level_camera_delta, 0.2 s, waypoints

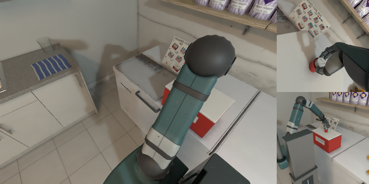R 395 588 575, 0 100 0, 63 0 78, 32, tips 15 22 124, 23 69 125, 6 69 125. Base. Head -41 48. Camera 865, 0 74 67, 100 0 0

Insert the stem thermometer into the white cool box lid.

R500500500500500500487t500499500i500501500m500501500 B500500500 E500500
